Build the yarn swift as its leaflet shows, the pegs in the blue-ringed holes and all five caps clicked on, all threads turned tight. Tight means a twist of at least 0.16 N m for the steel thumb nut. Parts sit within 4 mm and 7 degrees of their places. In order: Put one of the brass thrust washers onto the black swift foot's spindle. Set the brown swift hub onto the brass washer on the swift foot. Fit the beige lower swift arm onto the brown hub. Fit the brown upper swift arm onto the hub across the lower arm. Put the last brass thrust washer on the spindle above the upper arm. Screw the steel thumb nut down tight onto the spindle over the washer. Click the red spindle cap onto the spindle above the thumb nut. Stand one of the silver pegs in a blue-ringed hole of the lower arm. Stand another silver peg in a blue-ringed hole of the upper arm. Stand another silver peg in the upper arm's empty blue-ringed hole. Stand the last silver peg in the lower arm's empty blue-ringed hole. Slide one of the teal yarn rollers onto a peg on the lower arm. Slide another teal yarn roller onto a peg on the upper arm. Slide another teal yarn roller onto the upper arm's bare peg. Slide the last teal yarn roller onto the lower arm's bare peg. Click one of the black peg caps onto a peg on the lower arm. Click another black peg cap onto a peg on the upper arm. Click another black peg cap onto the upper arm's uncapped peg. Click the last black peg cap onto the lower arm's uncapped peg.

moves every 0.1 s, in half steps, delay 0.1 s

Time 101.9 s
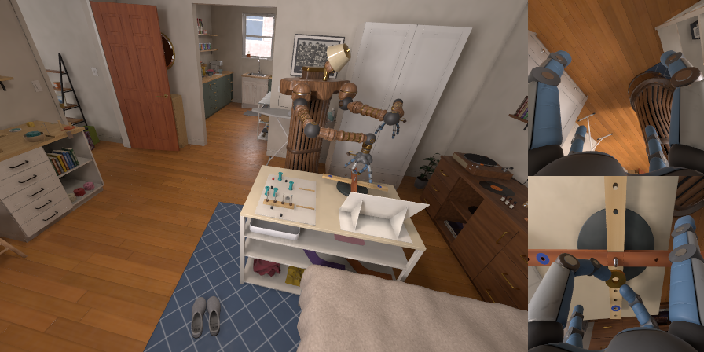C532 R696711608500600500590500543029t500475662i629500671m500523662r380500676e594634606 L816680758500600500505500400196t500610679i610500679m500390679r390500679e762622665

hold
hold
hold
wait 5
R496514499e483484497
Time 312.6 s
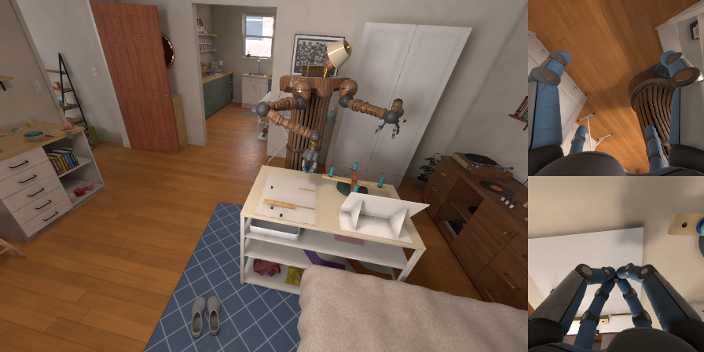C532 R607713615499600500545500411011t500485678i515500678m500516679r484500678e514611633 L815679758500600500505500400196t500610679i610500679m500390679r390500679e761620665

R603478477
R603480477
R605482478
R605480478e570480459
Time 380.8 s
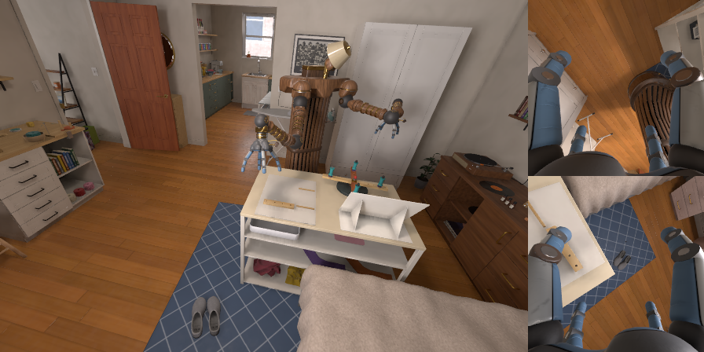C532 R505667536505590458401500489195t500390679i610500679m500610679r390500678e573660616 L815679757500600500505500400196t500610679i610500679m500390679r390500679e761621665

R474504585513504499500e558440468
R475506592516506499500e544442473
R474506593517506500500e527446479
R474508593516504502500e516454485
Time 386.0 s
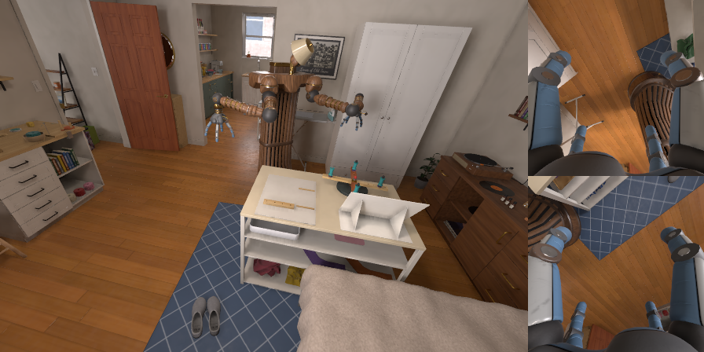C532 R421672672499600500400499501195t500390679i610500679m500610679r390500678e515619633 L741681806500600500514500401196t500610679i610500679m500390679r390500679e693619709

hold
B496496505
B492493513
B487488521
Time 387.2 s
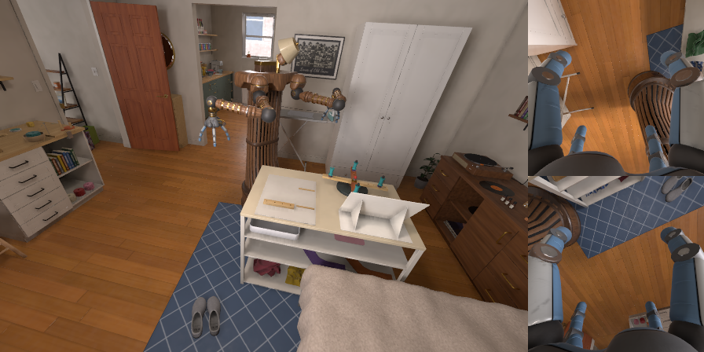C532 R418673647500600499403500475195t500390679i610500679m500610679r390500678e520619633 L693679859500600500540500408196t500610679i610500679m500390679r390500679e672618757

B457453569
B455450572
B455448577
B455446580
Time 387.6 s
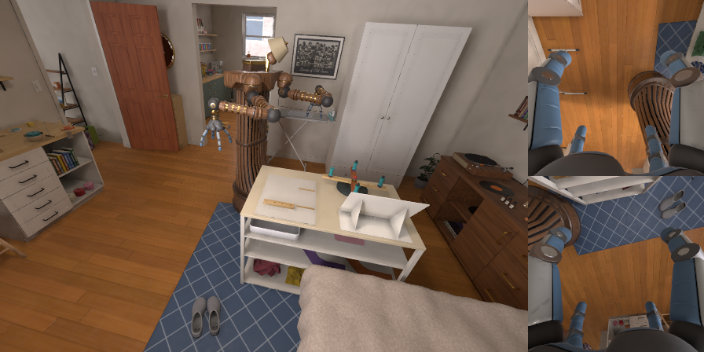C532 R428671627499600499411499455195t500390679i610500679m500610679r390500678e525619633 L651682893499600500558501419196t500610679i610500679m500390679r390500679e648618789

B452446578
B450446577
B451446578
B453447578
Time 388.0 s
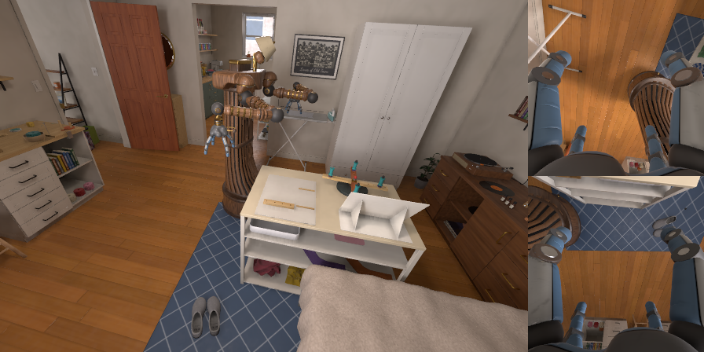C532 R436673604501600500424501435195t500390679i610500679m500610679r390500678e530619634 L589679916500600500576500435196t500610679i610500679m500390679r390500679e615617815

B455449577
B456451574
B457452571
B458453567
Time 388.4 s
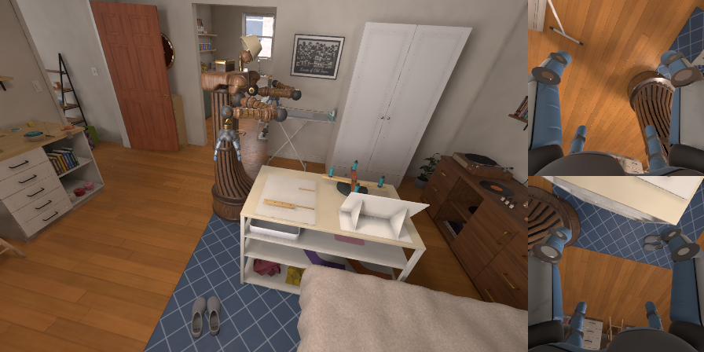C532 R454673589500600500441500419195t500390679i610500679m500610679r390500678e538619639 L531680927500600500589500454196t500610679i610500679m500390679r390500679e579617834

B460456564
B463460559
B467462555
B472461553
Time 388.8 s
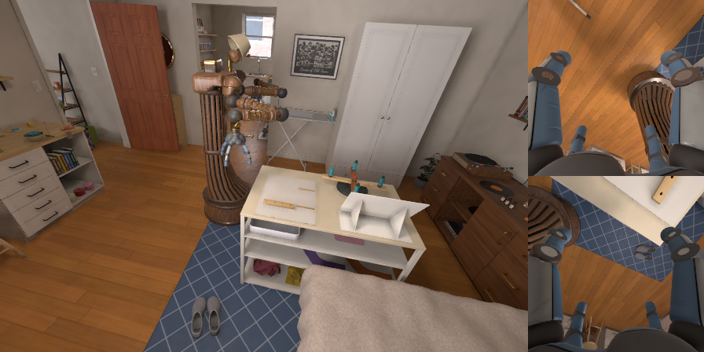C532 R469674577500600500457500410195t500390679i610500679m500610679r390500678e542619642 L484679924499600500596501471196t500610679i610500679m500390679r390500679e546617844

B474470544
B475475533
B479477525
B485482518
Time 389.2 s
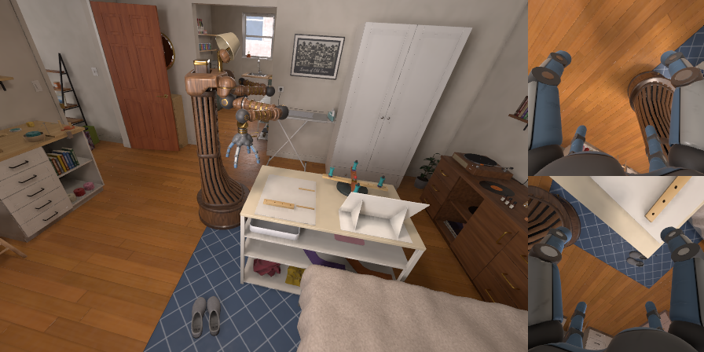C532 R478672573501600500469500405195t500390679i610500679m500610679r390500678e547619650 L445679918501600500599499485196t500610679i610500679m500390679r390500679e526618846

B489488512
B495496509
B499501505
B499502500
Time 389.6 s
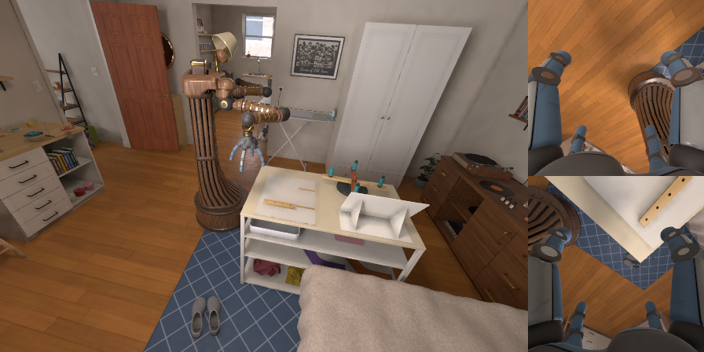C532 R485673568500600500473500404195t500390679i610500679m500610679r390500678e547619650 L439679913499600500599501488196t500610679i610500679m500390679r390500679e520619845

B495499499
B489492501
B483484504
B479478504
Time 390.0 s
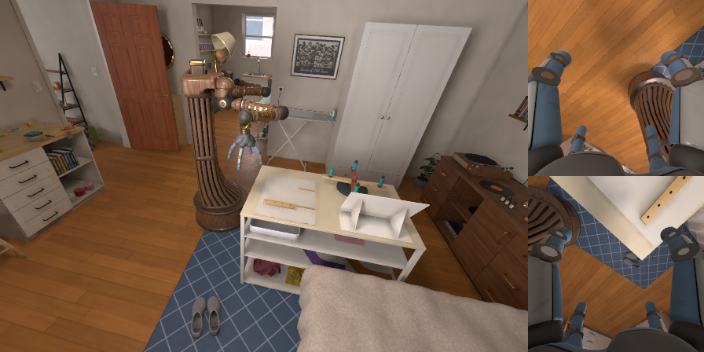C532 R480671568500600499472499404195t500390679i610500679m500610679r390500678e543619646 L436681913500600499599500488196t500610679i610500679m500390679r390500679e517619840

B476474502
B472471502
B469469502
B466466504
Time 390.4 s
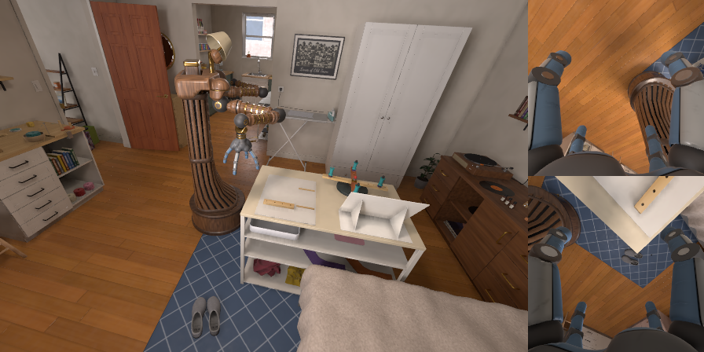C532 R472673553500600500473500404195t500390679i610500679m500610679r390500678e534619632 L427679897500600500599500488196t500610679i610500679m500390679r390500679e507619826

B464462505
B461460504
B458458502
B456456502
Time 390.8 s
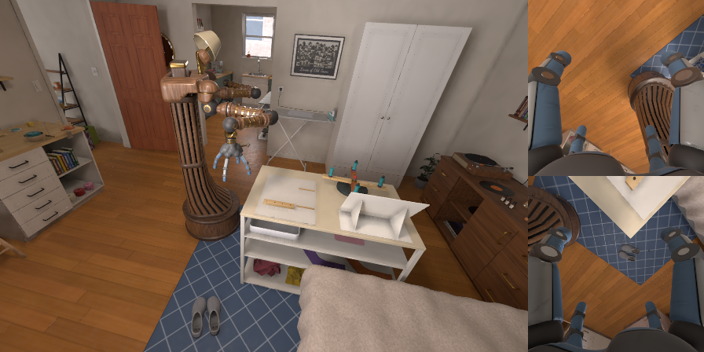C532 R460673533501600500474500403195t500390679i610500679m500610679r390500678e523619618 L410678877500600501599500490196t500610679i610500679m500390679r390500679e492620807

B454455502
B452453502
B450451502
B448449503
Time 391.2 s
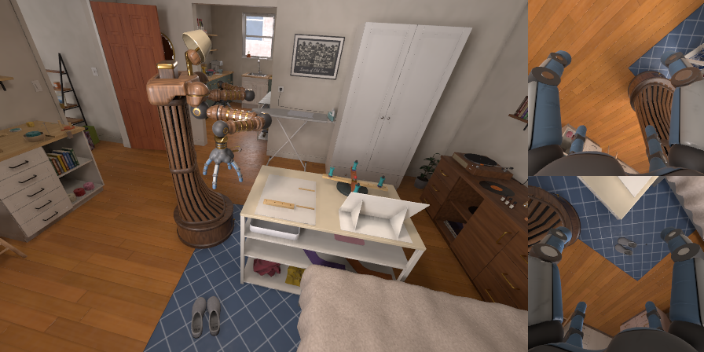C532 R447672512500600499475500403195t500390679i610500679m500610679r390500678e508619595 L394680855500600500600500490196t500610679i610500679m500390679r390500679e476620784

B448448503
B448448503
B448448504
B448449504
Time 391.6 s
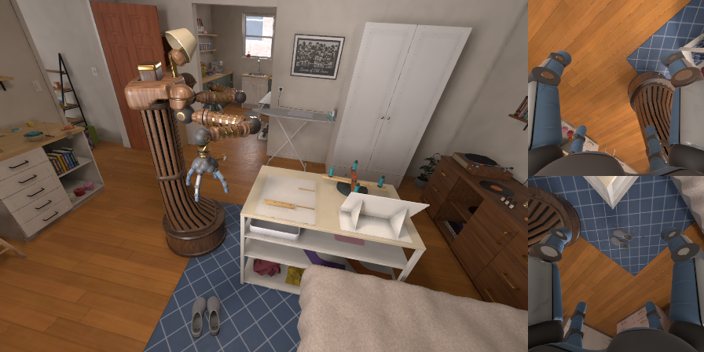C532 R431673484500600500476500403195t500390679i610500679m500610679r390500678e491619569 L375679827500600500600500491196t500610679i610500679m500390679r390500679e457620757

B449449503
B450450503
B451451503
B453452503
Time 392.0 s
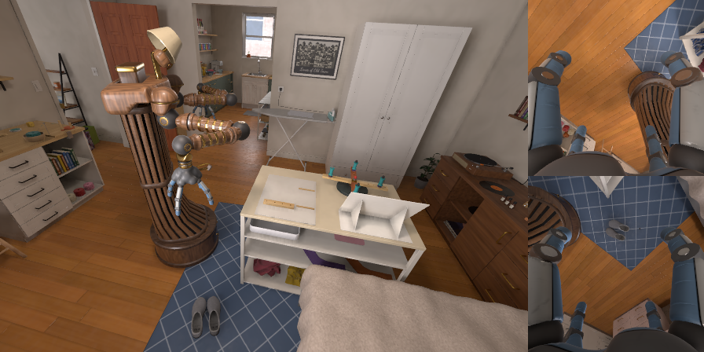C532 R417673459500600500477500403195t500390679i610500679m500610679r390500678e475619544 L356680801500600500600500492196t500610679i610500679m500390679r390500679e439620732

B455454503
B457457503
B458459502
B460461502
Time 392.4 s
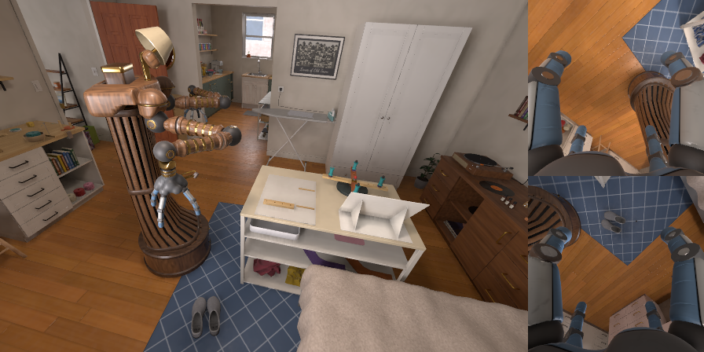C532 R405672438500600499478499402195t500390679i610500679m500610679r390500678e461619516 L341680779500600500600500493196t500610679i610500679m500390679r390500679e425618710

B463464502
B466467502
B470471502
B475475503
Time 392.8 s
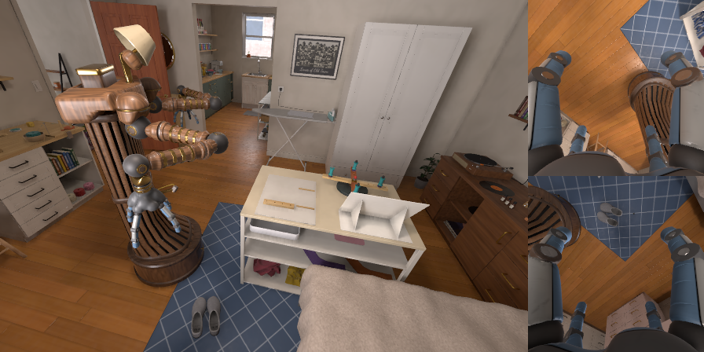C532 R392673417501600500478500402195t500390679i610500679m500610679r390500678e451619500 L327679758500600500600500494196t500610679i610500679m500390679r390500679e413619692

B480479502
B483482501
B486485501
B489489501
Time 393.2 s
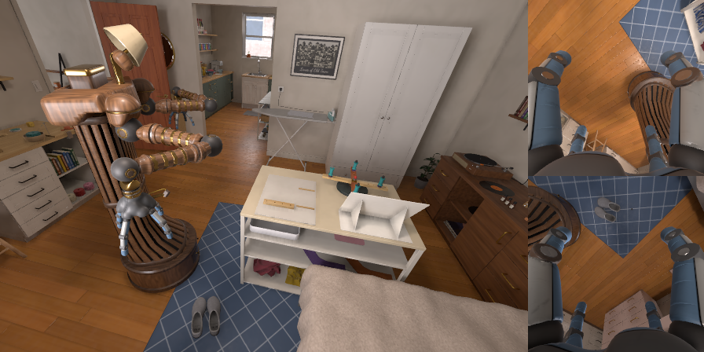C532 R388673408500600500479500402195t500390679i610500679m500610679r390500678e445619491 L321680748500600500600500494196t500610679i610500679m500390679r390500679e407619683

B493494500
hold
B498498502
B496495505
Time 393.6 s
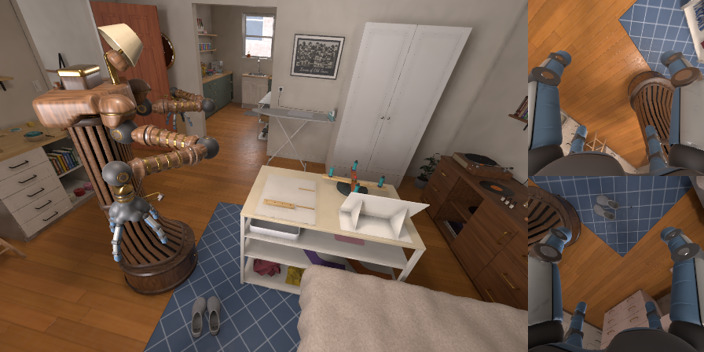C532 R386672405500600500479500402195t500390679i610500679m500610679r390500678e444619489 L319680745500600500600500494196t500610679i610500679m500390679r390500679e405619681

B492492509
B489489512
B486485514
B482482517
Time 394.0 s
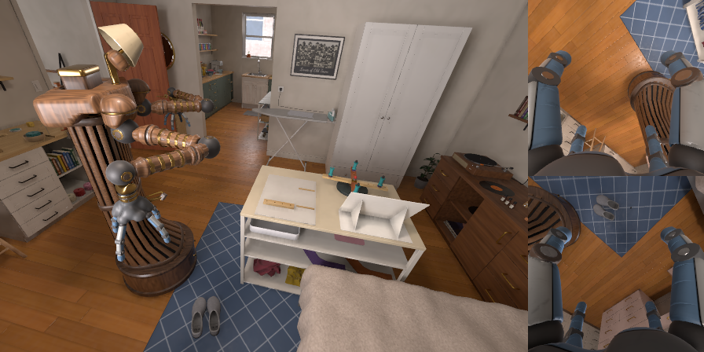C532 R388672403500600500482500402195t500390679i610500679m500610679r390500678e443619487 L311680742500600500600500497196t500610679i610500679m500390679r390500679e398618679

B479479521
B478475525
B478470530
B475468531
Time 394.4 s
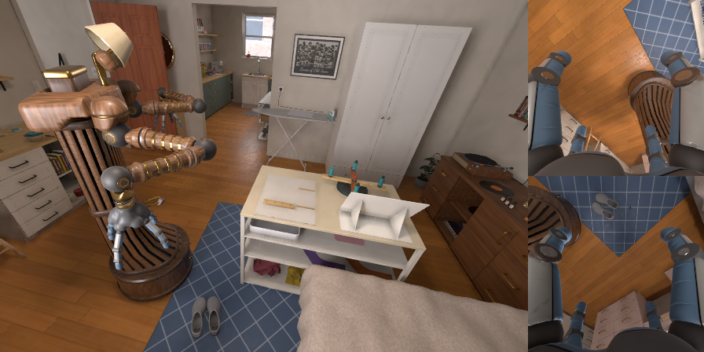C532 R391673396501600500488500401195t500390679i610500679m500610679r390500678e441618485 L292679729500600500600500504196t500610679i610500679m500390679r390500679e382618673

B472467532
B469464534
B466462537
B463460539
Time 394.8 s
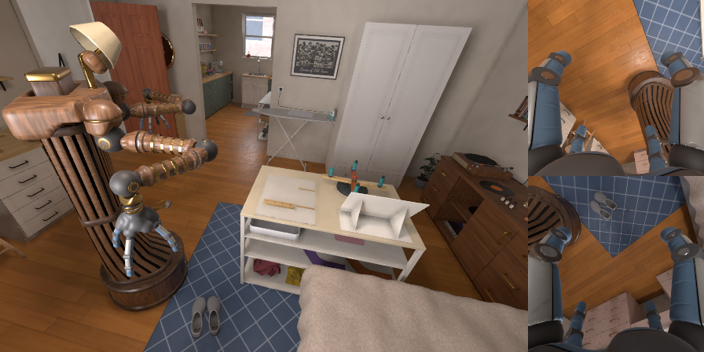C532 R400673389500600500499500400195t500390679i610500679m500610679r390500678e440618482 L268680710500600500599500514196t500610679i610500679m500390679r390500679e360618665

B460458541
B457456542
B455454544
B454453546
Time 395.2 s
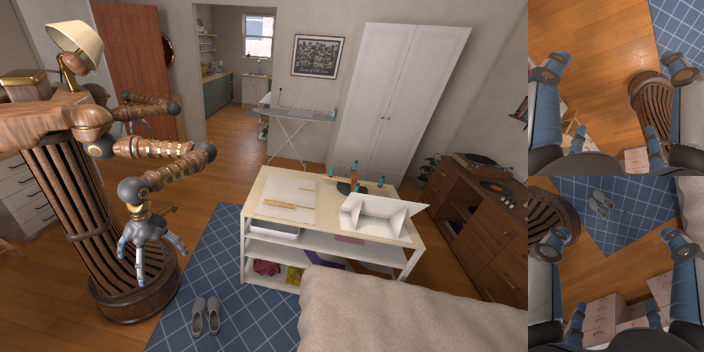C532 R412673380500600500511500401195t500390679i610500679m500610679r390500678e439617478 L239680682500600500596500527196t500610679i610500679m500390679r390500679e334618649

B452452548
B451450549
B450449550
B450448552
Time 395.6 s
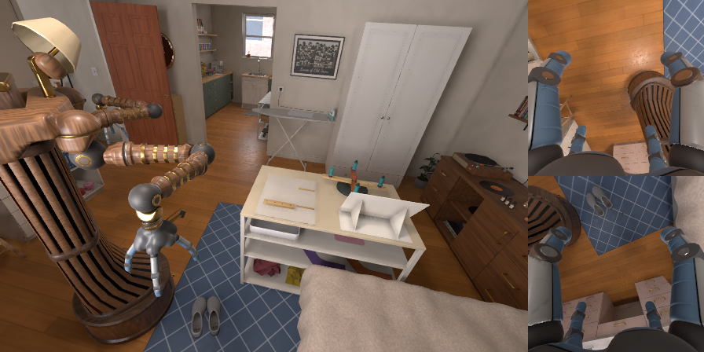C532 R424673372500600500526500403195t500390679i610500679m500610679r390500678e437617472 L209680644500600500591500541196t500610679i610500679m500390679r390500679e308618626

B450446552
B450444552
B450443553
B451443553
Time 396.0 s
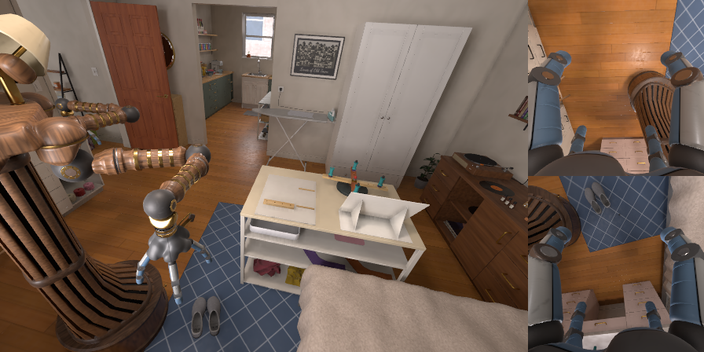C532 R438672365501600500541500409195t500390679i610500679m500610679r390500678e435618466 L181680599500600500584500555196t500610679i610500679m500390679r390500679e284618596

B451443553
B451443553
B453443555
B454443556
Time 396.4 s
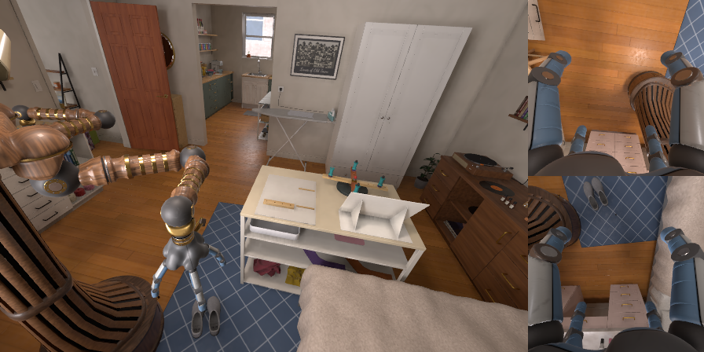C532 R454672359501600500555500416195t500390679i610500679m500610679r390500678e437619459 L164680550500600500574500567196t500610679i610500679m500390679r390500679e270618563

B453446554
B452450550
B452453547
B453454547
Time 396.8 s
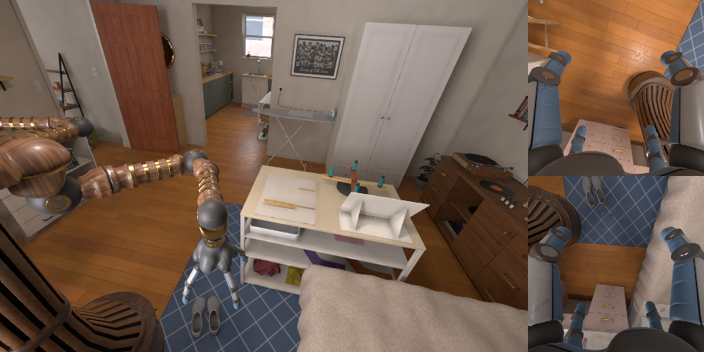C532 R473672360500600500567500426195t500390679i610500679m500610679r390500678e439619453 L157679503500600500563500578196t500610679i610500679m500390679r390500679e258618531

B456454548
B457456543
B458458539
B460460538
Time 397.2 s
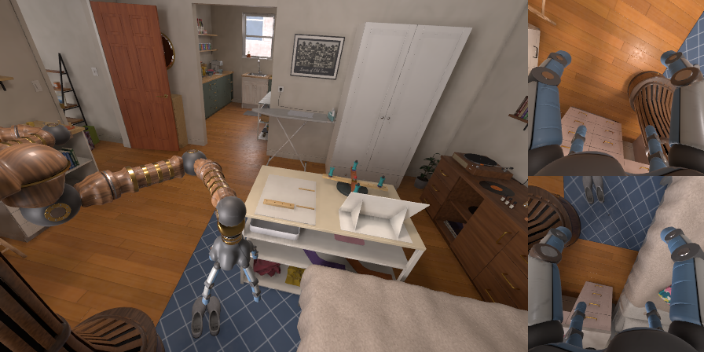C532 R489674359500600501577501436195t500390679i610500679m500610679r390500678e443619447 L155679457500600501551500586196t500610679i610500679m500390679r390500679e252617501

B464462538
B467465536
B470469533
B472472530
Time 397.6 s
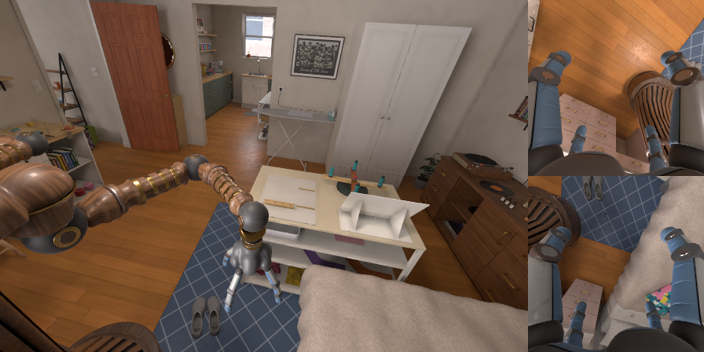C532 R499672363501600500584500445195t500390679i610500679m500610679r390500678e440619447 L157680422500600500541500591196t500610679i610500679m500390679r390500679e248619477

B474473526
B475475523
B478478521
B481481518
